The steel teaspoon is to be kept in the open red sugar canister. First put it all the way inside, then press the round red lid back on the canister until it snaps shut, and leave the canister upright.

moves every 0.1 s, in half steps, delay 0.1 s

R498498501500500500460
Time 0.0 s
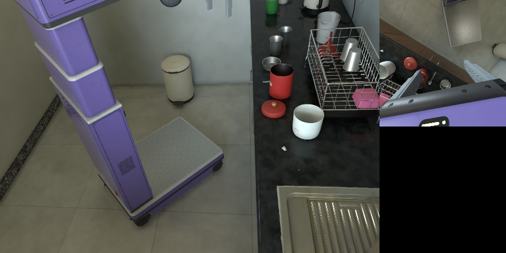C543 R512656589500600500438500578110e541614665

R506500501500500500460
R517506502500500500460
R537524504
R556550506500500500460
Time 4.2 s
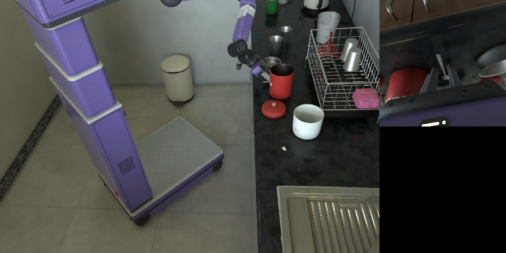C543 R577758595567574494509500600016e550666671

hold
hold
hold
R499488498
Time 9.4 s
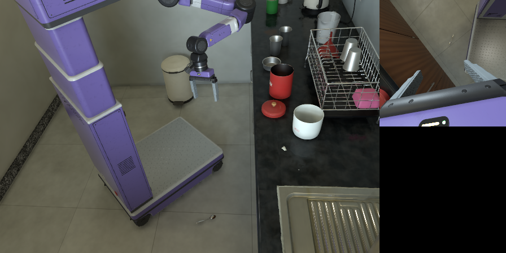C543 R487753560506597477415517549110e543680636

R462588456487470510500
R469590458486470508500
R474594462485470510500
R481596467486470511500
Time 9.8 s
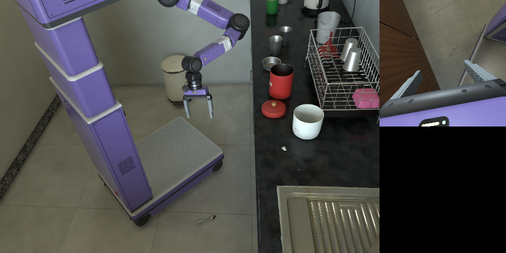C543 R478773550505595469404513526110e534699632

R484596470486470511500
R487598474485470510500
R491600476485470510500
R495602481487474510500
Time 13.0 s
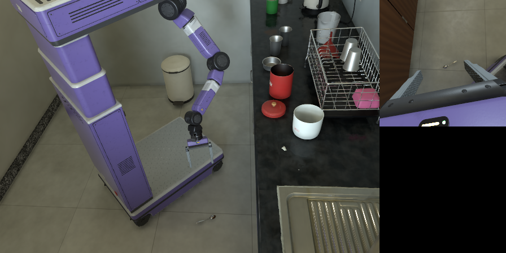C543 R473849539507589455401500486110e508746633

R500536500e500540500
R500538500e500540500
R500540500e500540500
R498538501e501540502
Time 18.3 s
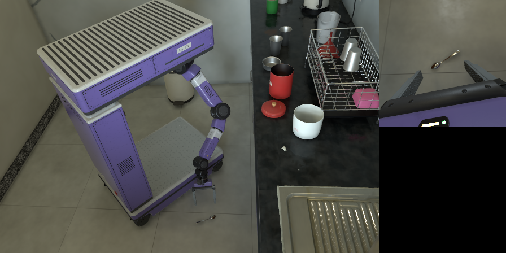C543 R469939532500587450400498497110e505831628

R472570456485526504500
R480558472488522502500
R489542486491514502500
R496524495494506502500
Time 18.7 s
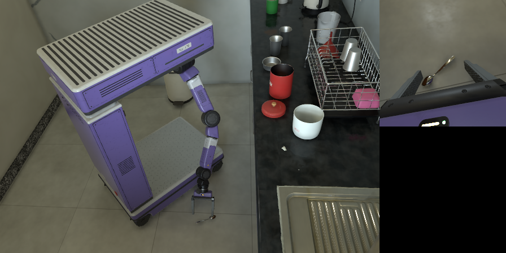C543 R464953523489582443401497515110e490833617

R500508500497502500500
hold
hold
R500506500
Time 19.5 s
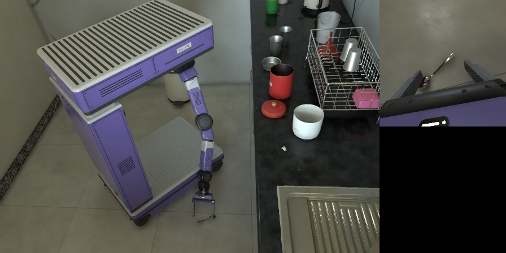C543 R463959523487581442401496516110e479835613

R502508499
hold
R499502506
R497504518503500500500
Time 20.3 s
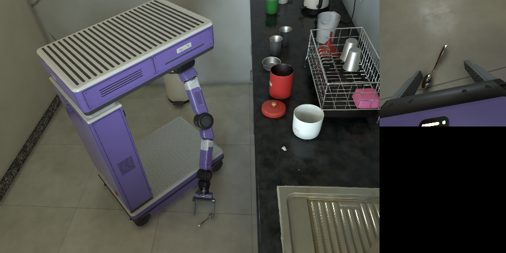C543 R464960527489581442401498517110e478838618

R502500534e522516547
R502498532e518514545
R507496528e514512543
R506496526
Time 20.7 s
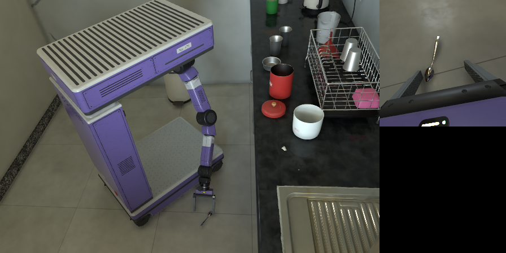C543 R465961534488581443401497516110e483842629

R505498519
R503498510
hold
hold
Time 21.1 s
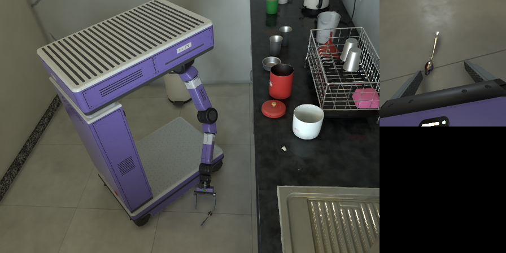C543 R466960538488581443401496516110e485844635

hold
R500488497
R501476494500500500460
R504472489500500500460
R508474484500498500460
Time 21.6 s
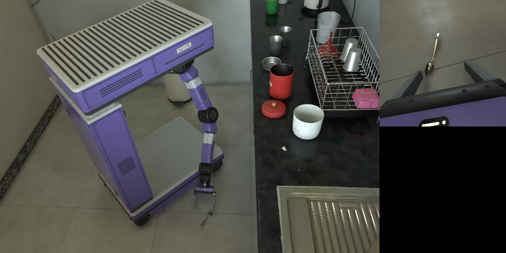C543 R466958537487581443401496516105e486844637

R511486478500496497460
R511498476500496497460
R510502474500496497460
R512502473500494497481
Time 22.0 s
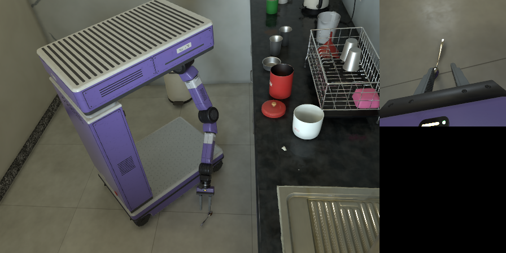C543 R468955533490581443401497514032e486843635

R508502475502494499500
R510502477500494497500
R511506478500494497500
R505510483502496499500
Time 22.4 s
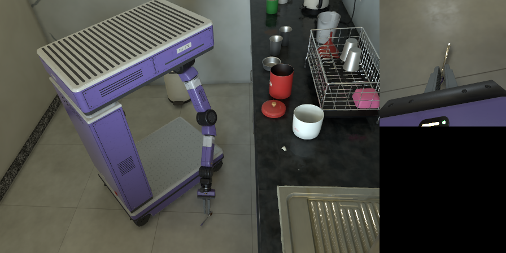C543 R470956527494582443401499510013e483842627

R501516492
R502522499
R501520502
R500512500
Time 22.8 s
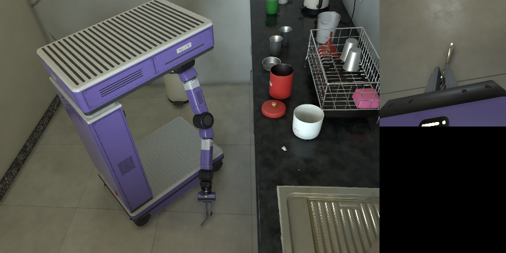C543 R471960525495582443400499508013e477839619

R502502496
R503500500
R502500509
R504500515
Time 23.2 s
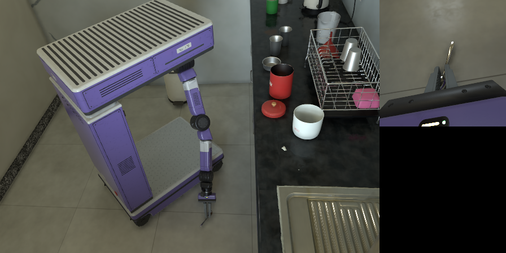C543 R471962524495582443400500508013e473837614

R507498518
R507496522499504498500
R511496530497512500500
R514496537498518501500
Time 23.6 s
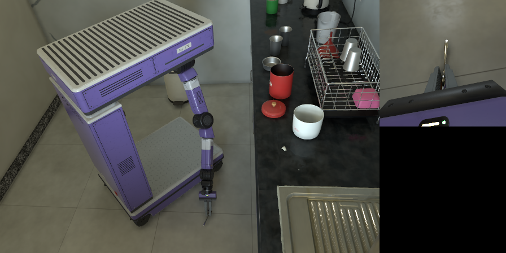C543 R473962528495582443400500509013e478840622

R519496543498520501500
R521498549498522501500
R523500551498522501500
R525500551498522501500
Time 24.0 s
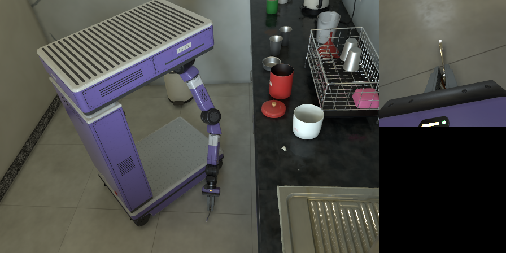C543 R476961538486581443403500524013e492838627

R524498550500522500500
R526496548500522500500
R525496547498518501500e532480502
R526498546500512500500e529490518
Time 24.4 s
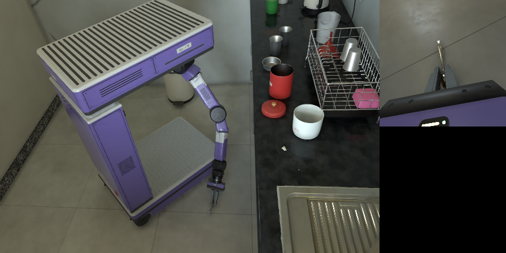C543 R482962549476580445408500540013e502832626

R520498538e525494521
R516498526e518496516
R508498514e509498508
Re503498500
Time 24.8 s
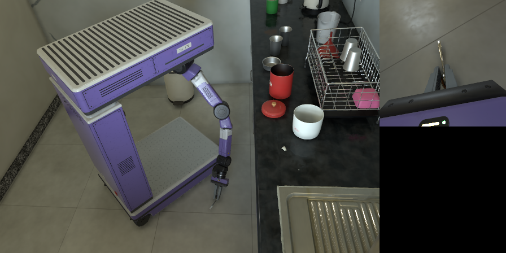C543 R487962557473580446410500545013e508830631

R500498500
hold
R499498498500500500505
R498498494497500502500
R494498489492500503500
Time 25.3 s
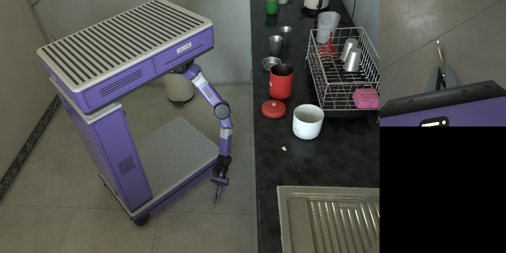C543 R487962558473580446411500545013e508830631

R488496482487500506500
R486496476482498509500
R488498479483498508500
R492498486487500506500
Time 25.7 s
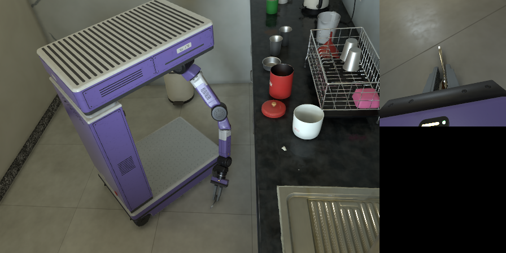C543 R485961554470573439410500544018e502834630

R497502492492500503500
R499506498
hold
hold
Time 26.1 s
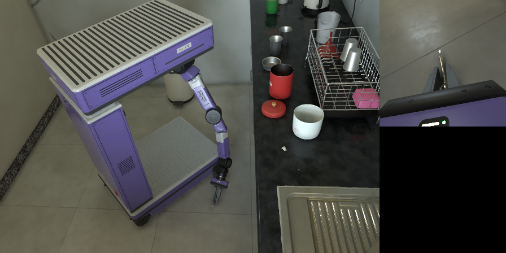C543 R484962552467568435410500544018e494838629

R501500502
hold
R500498500500500500482
hold
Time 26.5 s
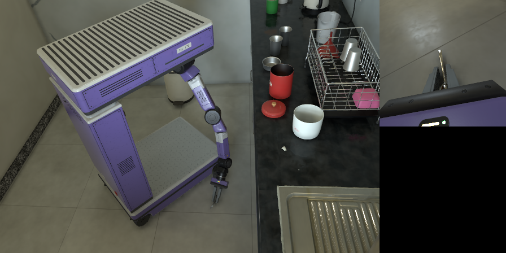C543 R484962552468568434410500544018e493838629

hold
hold
hold
hold
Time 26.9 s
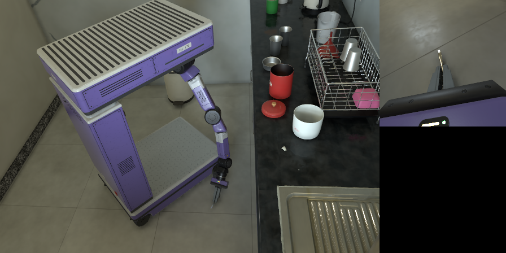C543 R484962552468568434410500544005e494838629

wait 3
R500492500e499496506
R500486500e499490506
R501480502e500482503
R500472500e500474500
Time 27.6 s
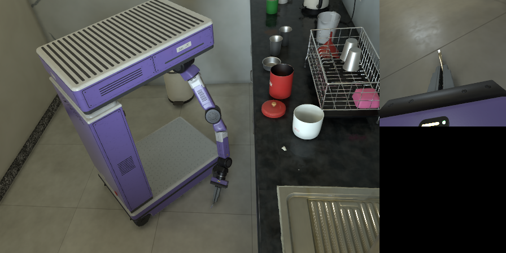C543 R484961552468568434410500544005e494837630

R500466500e499468498
R500462500e500462500
R500456500e511456504
R500450500e523450507
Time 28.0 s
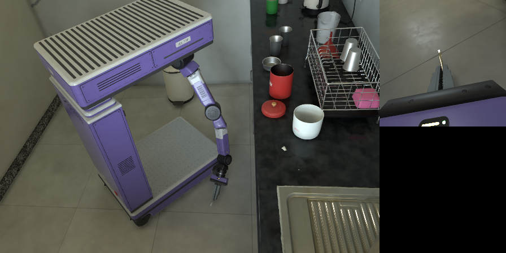C543 R484953552468568435410500544005e494830630

R500450500e522452505
R500454500e512456503
R500458500e503460500
R500460500e497462500
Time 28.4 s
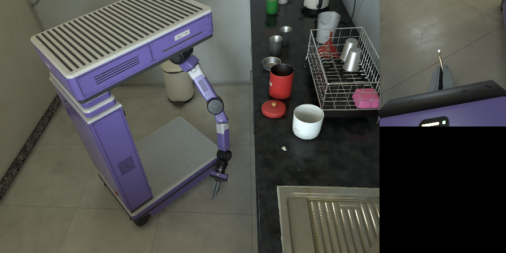C543 R484943552468568434410500544005e498819631

R498460501e498462501
R498458501e501460502
R500460500e496462498
R500460500e499460498
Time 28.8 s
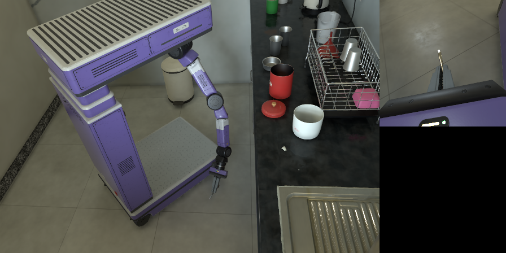C543 R484934552468568434410500544005e498811631

R500460500e500462500
R502460499e497462500
R498458501e501460502
R500458500e501460502
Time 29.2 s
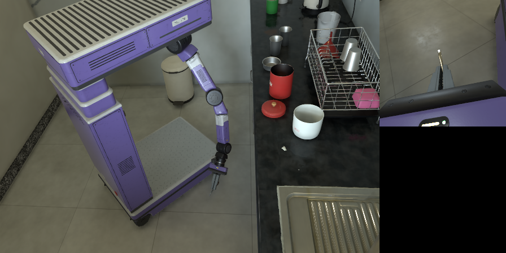C543 R484925552468568435410500544005e498802631

R500460500e499462498
R498460501e499462498
R500460500e497462500
R500460500e497462500
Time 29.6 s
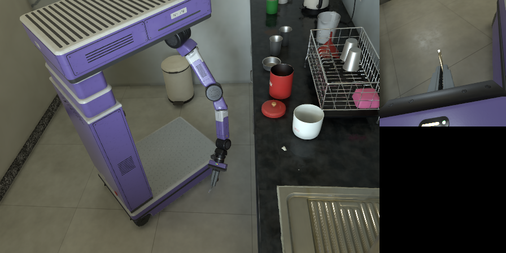C543 R484916552468568434410500544005e498793631

R500460500e497462500
R500460500e499462498
R499460498e500462500
R500460500e501462502
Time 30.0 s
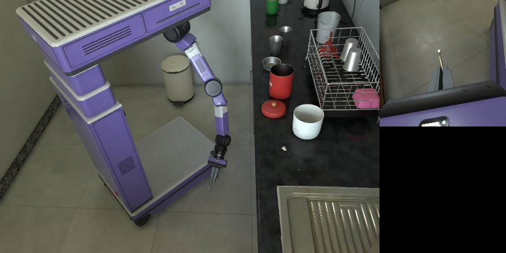C543 R484908552468568435410500544005e498785631

R500460500e500462500
R500460500e499462498
R500456500e506458501
R500458500e501460502
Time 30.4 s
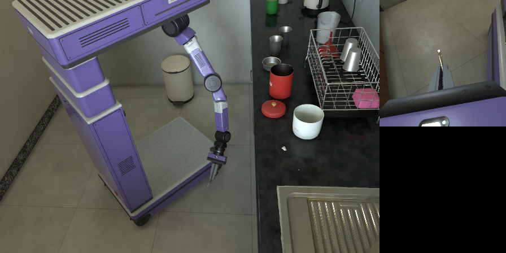C543 R484899552468568435410500544005e498776631

R500462500e494464499
R498460501e500462500
R500460500e499460498
R500460500e499462498
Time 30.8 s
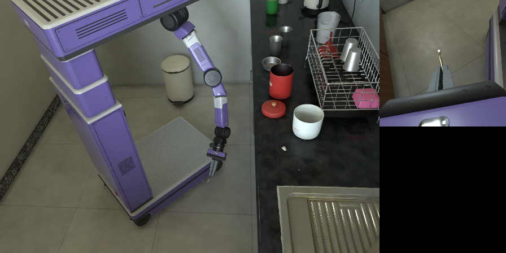C543 R484891552468568434410500544005e498767631

R498460501e501462502
R500460500e501462502
R500460500e499462498
R500460500e499460498
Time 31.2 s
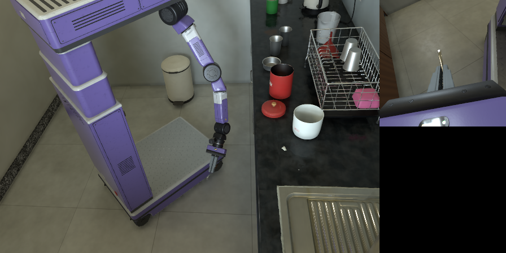C543 R484882552468568435410500544005e498759631

R500458500e500462500
R500458500e500460500
R500458500e501460502
R500458500e500462500
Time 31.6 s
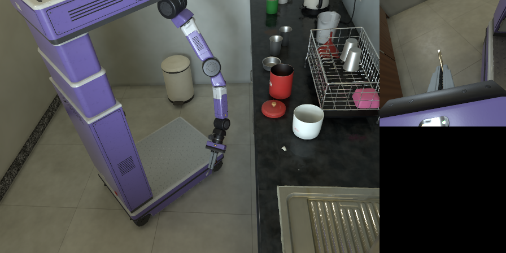C543 R484873552468568435410500544005e498750631

R498460501e493462498
R498466501e479466493
R500472500e471474492
R500478500e482480497
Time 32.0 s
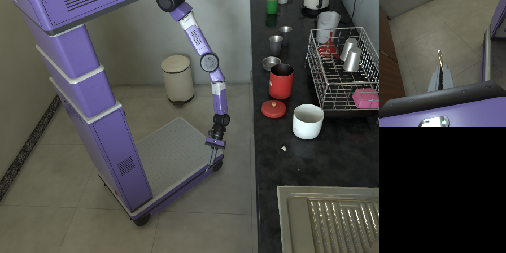C543 R484865552467568435410500544005e496741630

R498484501e496486501
R499490498e501492502
Re503496500
hold
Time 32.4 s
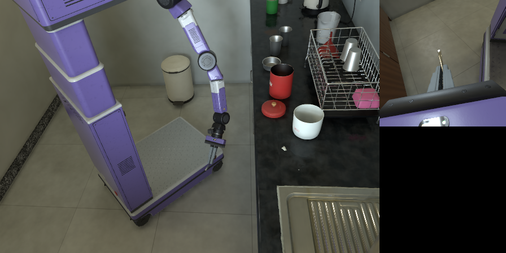C543 R484863552468568434410500544005e493738630

hold
R502482499502500499500
R503464500505500496500
R504444502509502495500
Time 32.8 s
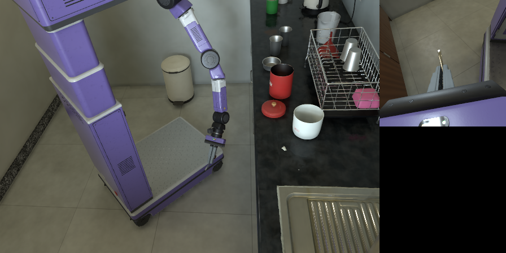C543 R484860552469569435410500544005e497737631

R503432500509504495500
R504420499511504494500
R504406502514504492500
R507394502514506492500
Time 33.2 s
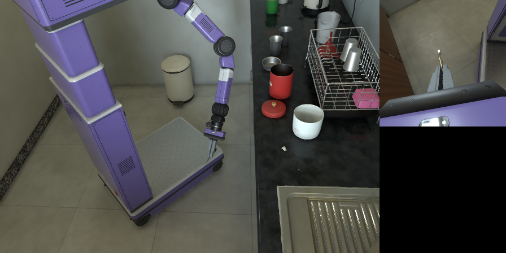C543 R485845552471576441411502546005e517726639

R507392502514506492500e565430515
R508396504515504490500e559424497
R510396503515504490500e551418487
R510396503514506492500e547412478
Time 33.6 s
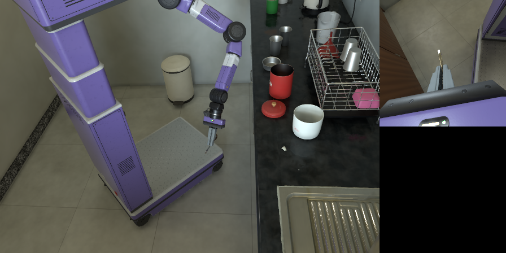C543 R488822553476584451413503549005e532712645

R512396503515504493500e543404471
R514396504517504492500e537400466
R515396506515504490500e530394464
R518398506515504490500
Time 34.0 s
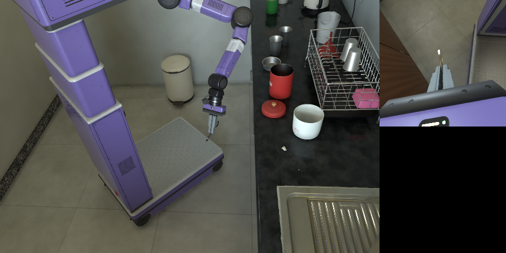C543 R491799554481590462415504552005e541691640

R519396505515504490500
R522396505515504490500e509386470
R523398507514504492500e502388473
R526398507514504492500
